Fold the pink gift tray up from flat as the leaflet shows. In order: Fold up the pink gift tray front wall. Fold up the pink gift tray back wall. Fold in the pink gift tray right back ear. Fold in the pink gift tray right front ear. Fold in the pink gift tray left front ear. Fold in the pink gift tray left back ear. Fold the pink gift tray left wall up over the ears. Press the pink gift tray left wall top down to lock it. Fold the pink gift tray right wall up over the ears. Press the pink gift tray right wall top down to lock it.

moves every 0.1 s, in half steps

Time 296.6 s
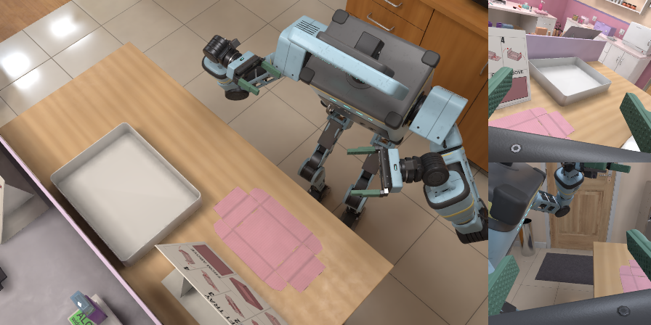C560 R511796495578507438441477423110e481865550 L565782409400506500500490599110e665839393

hold
R500494500 L500494500
R501480502e500478510 L501478502e496484501
R501464502498500501500e502460516 L502462503498500501500e497468505
R501452502e498448514 L502448503e495456504
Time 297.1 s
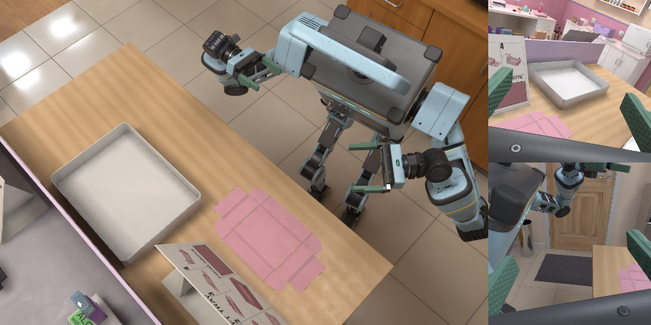C560 R512790495578507438441476423110e481860552 L565776410400506500500491600110e665835393

R501448502e495446509 L501448502e493454501
R500452500e499450508 L500452500e497456505
R500456500e505454509 L500458500e501458507
R500460500e507456509 L500462500e503462510
R499470498e516464510 L499474498e506470518
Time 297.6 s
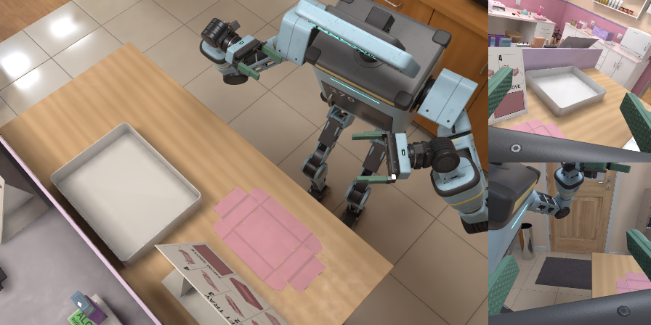C560 R512777495578507438441476423110e481846554 L565763410400506500500491600110e664823394

R498488497502500499500e521478511 L496490495502500499500e509484521
Re513492510 L496502495
hold
hold
hold
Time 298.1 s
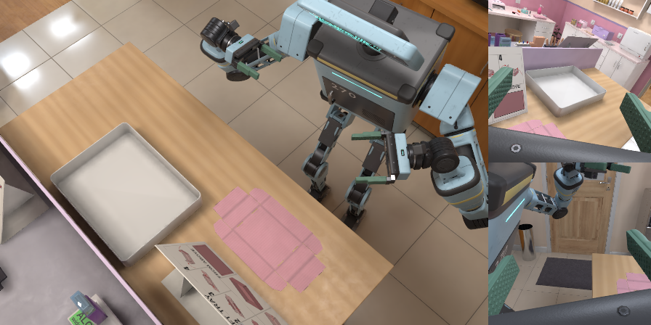C560 R511777495578507438441477423110e484843556 L565763409400506501500490599110e665821397

hold
B503503496
B511509488
B522517476
B531523467
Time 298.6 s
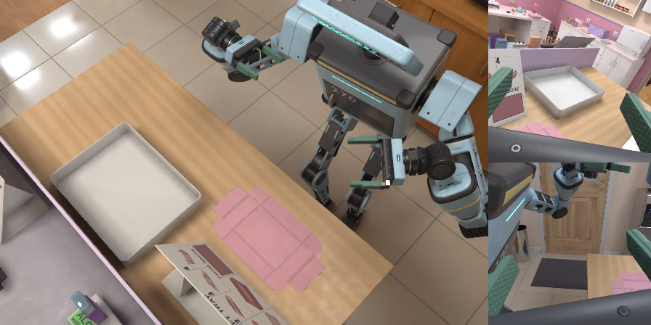C560 R511776492575506434437477426110e485843554 L560763404400506505505490599110e661821388

B537527461
B537527461
B533525465
B525519473
B515511483
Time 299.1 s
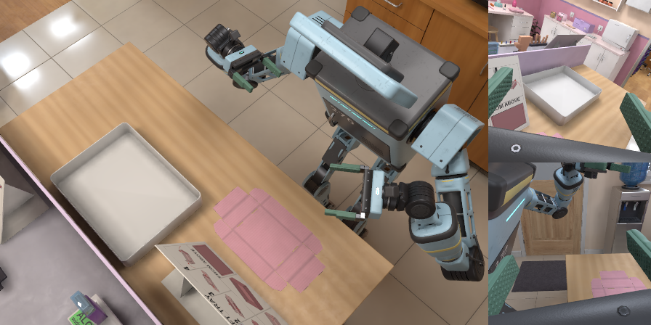C560 R509776481567507426429477434110e491843546 L546764387402506517517490598110e643821359

hold
hold
hold
hold
hold
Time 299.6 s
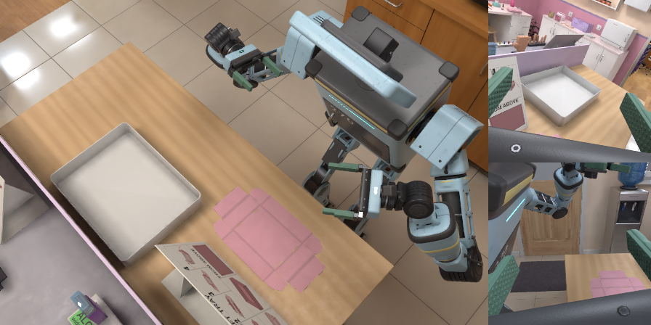C560 R508776481566507425428477435110e492843546 L545763387402506518518490598110e642821357

hold
hold
hold
E502513
E507536
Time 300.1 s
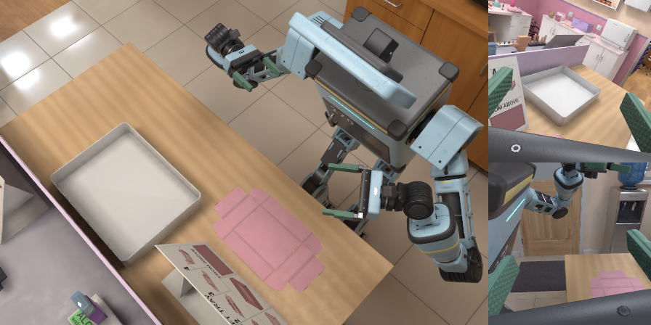C560 R508776481566507425428477435110e492843546 L545763387402506518518490598110e642821357

E511556
E511558
E507540
hold
hold
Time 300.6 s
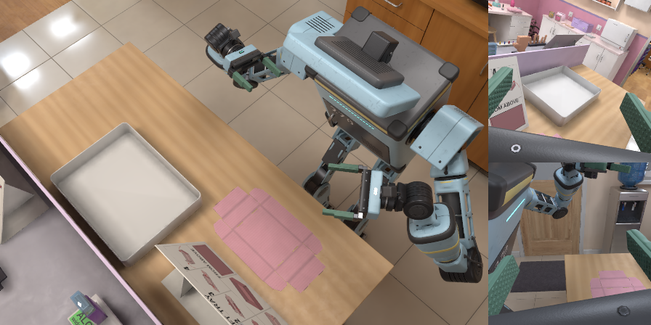C560 R508776481566507425428477435110e492843546 L545763387402506518518490598110e642821357

hold
hold
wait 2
R490516485513508496460 L491520492507496487460
R478532468525516488460 L483542483514494474460
R474540461529518487460 L477560478518492470460
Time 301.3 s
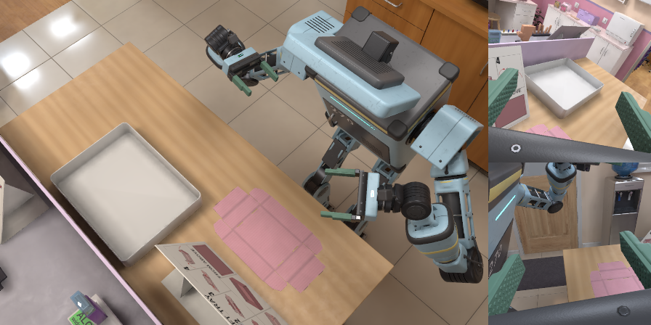C560 R507779479563510423425483436097e492842549 L544766386402512517515485598100e641820356

R474542458528518488460 L477570478518492470460
R477542458528518488460 L480576481518492467460
R480542458531518488460 L483578486516492469460
R480542458531518488460 L484578490516492469460
R481544459528520488467 L489580495516492469465
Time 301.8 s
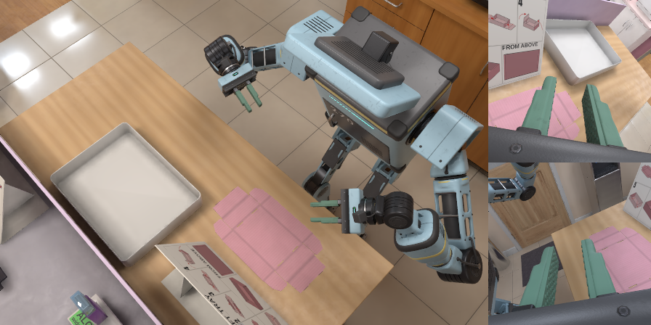C560 R500792466551528419414512450018e490836556 L538788381409540514499465594021e640821356

R484544459528520488500 L491580497516492469500
R487546459529518487500 L494582503518492470500
R488546461529518487500 L497580506518492470500
R491548461531520488500e476472496 L499582510516492469500
R494548460530520490500 L502580513516492469500
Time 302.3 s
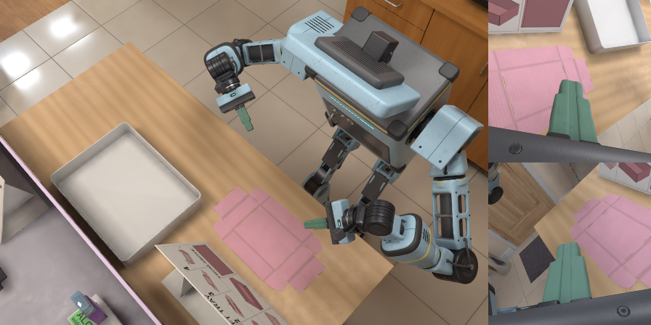C560 R497805455541545421410534472000e484829557 L536810381423562516480452586000e637824358

R497548460528518488500 L503580514516492469500
R499550463528518488500 L505580518516494469500
R501552465528518488500 L505580521518494470500
R504552465529518487500 L507580524518492470500
R507552465531518488500 L509578525516492469500
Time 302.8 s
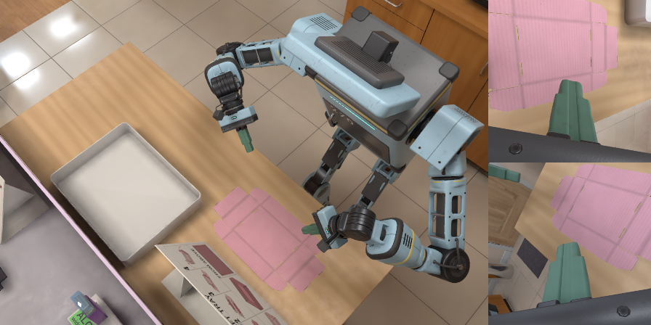C560 R497819445535561429413549499000e478826549 L537833387442578524460447575000e634829361

R508552466530518490500 L507576527515492470500
R509554467528518488500 L506578528517492471500
R512556470528518488500 L505576530518492470500
R515556470531518488500 L502572527517494471500
R516554469531518488500 L499558521510496481500
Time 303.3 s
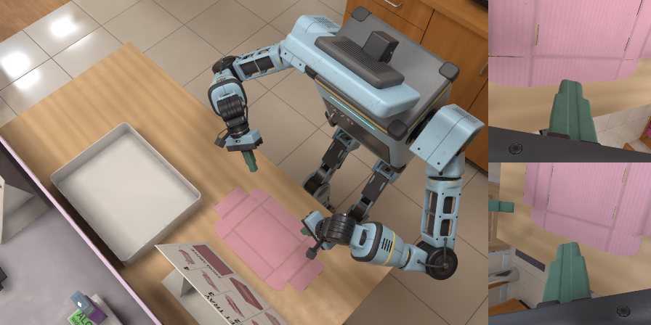C560 R500834436532576443421554528000e476829534 L538853394464587534440450563000e629835365

R518554470528518488500 L496542516
R519556474528518488500 L497522509
R522558474529518487500 L499506504
R524562473528518488500
R525564474527516490500
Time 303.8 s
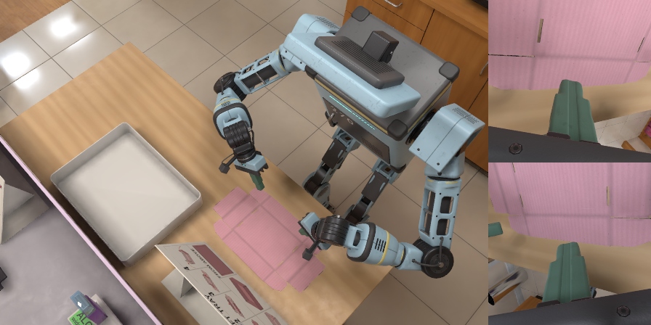C560 R506850428533586460434551555000e479835520 L538859396466587535438451562000e628837367

R522554480517510494500
R515538484
R507520493
R501506499500500500500
R500500500
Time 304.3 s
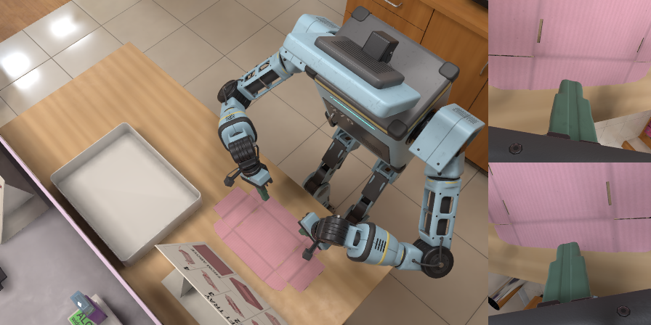C560 R509859425534588466438548562000e482838515 L537859396466587535438451562000e628837367

hold
R506500500 L494502500
R525508500 L466508498
R545518499 L433516494499500499500
R554522499500500497500 L419526494
R555526501 L422534497
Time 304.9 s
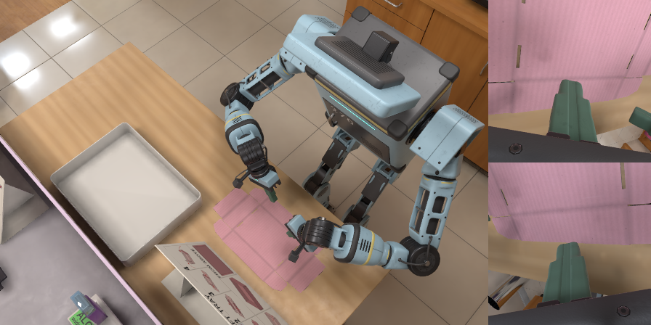C560 R518862424535587466439549562000e485841514 L525863395467588535438452562000e617838369

R552530501 L432546498
R548536499501500499500 L443554498
R542540497 L463548501
R535546498500502497500 L480534500
R523542500 L492526500497498500500
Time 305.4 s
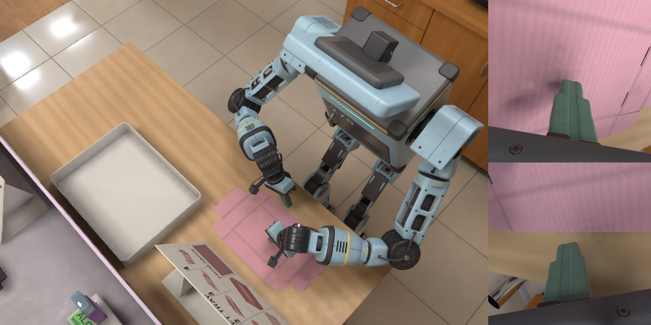C560 R530873424536587466440549563000e491847514 L513874395467588535438452562000e607839374

R514534500501500499500 L497520503
R507524498501500499500 L499516501
R503518500 L499518501
R499510499 L499518501
R497508500 L499518501500500497500
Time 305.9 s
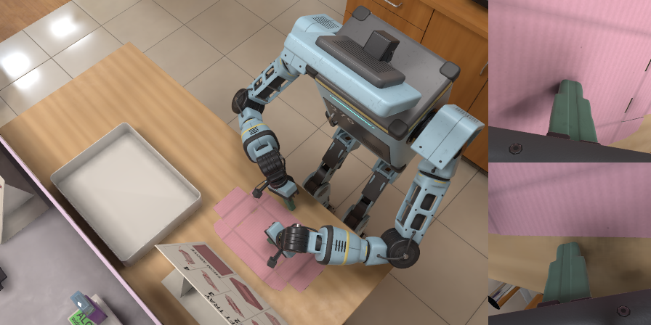C560 R532878424537587466440550563000e493849515 L512876395466588533438452562000e607840375

hold
R497508500501500499500
hold
hold
L499520501
L499524501
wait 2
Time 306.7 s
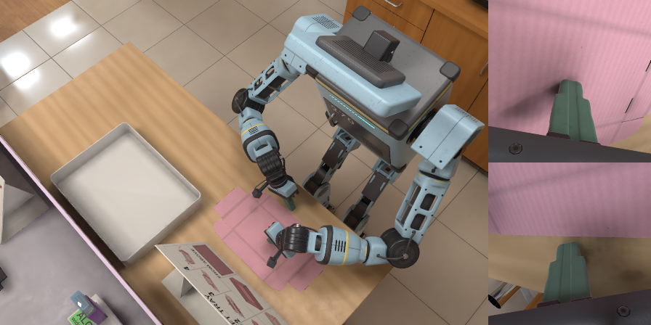C560 R532878424537586466441550563000e493849515 L512876395466588533438452562000e606840375

R493506496
R490504493
R487502490
R484502488
R489500489
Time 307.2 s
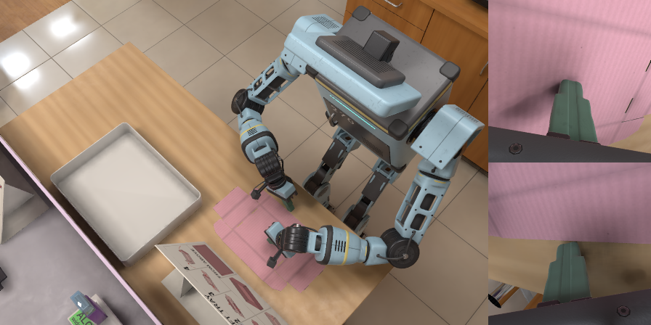C560 R531878423538586467441550563000e493849514 L512876395466588533438452562000e606840375

R491496494
R493486496
R491478494499500501500
R489474492
R489472489
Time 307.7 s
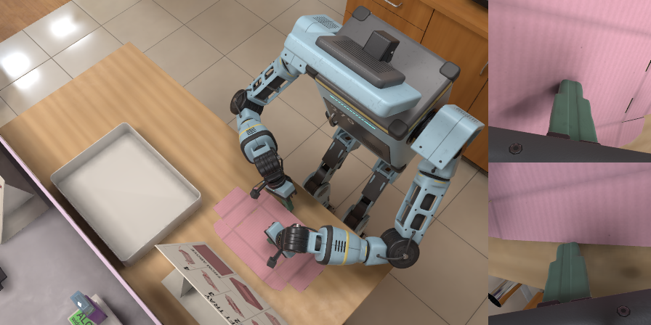C560 R531874422538587467440550563000e492848512 L512876395466588533438452562000e606840375

R484472485
R486476486
R503498506
R522522524
R522536521
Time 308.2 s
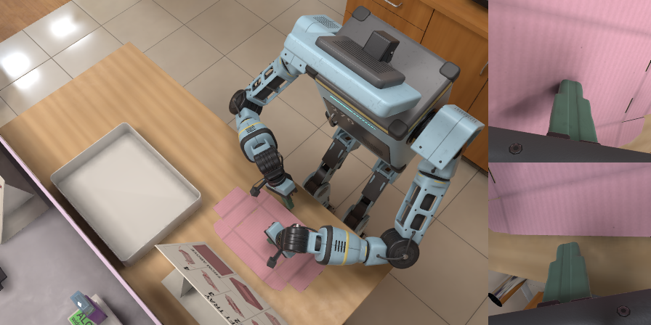C560 R532873424537587467440550563000e492847513 L512876395466588534438452562000e606840375

R507538507
R491528494
R484510488
R486490486
R491478492
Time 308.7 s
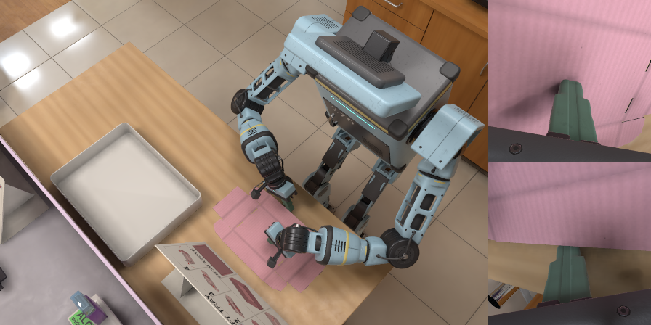C560 R531877423537587467440550563000e493848514 L512876395466588533438452562000e606840375

R490472490
R486470486
R474468481
R463470475
R449476467
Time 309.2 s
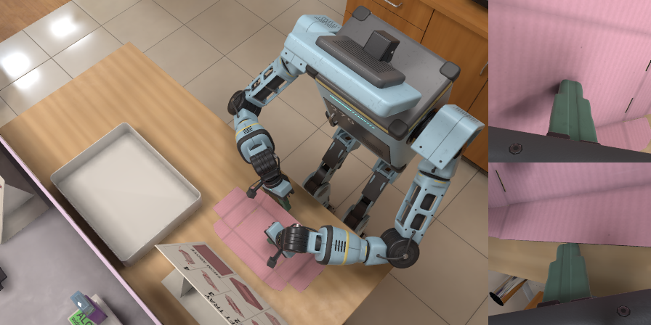C560 R528869420538586467440550563000e490845509 L512876395466588533438452562000e606840375

R440490461
R443510458
R451528458
R466538467
R480538478
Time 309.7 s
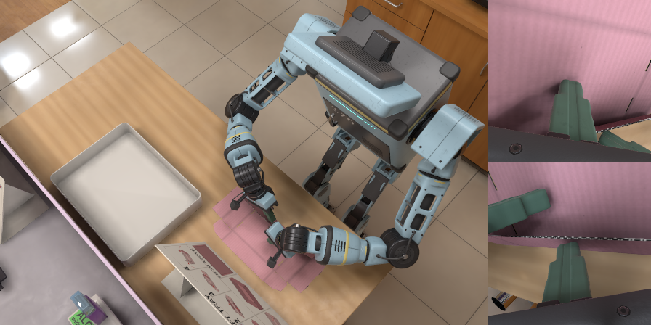C560 R514872410538586467440550563000e488842503 L512876395466588533438452562000e606840375

R490530487
R491526492
hold
hold
hold
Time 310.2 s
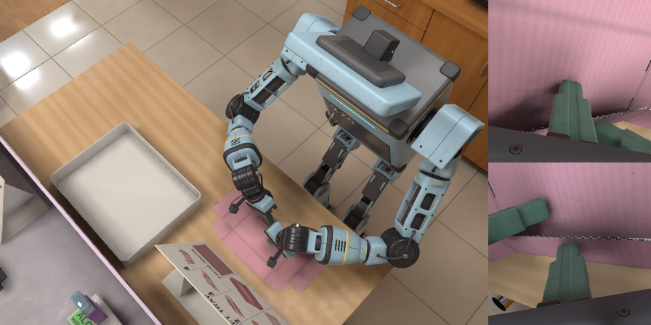C560 R514874409538586466440551562000e489842502 L512876395466588533438452562000e606840375

R493518496
hold
hold
R487490490 L501520501
R476454482500502503500 L501514501
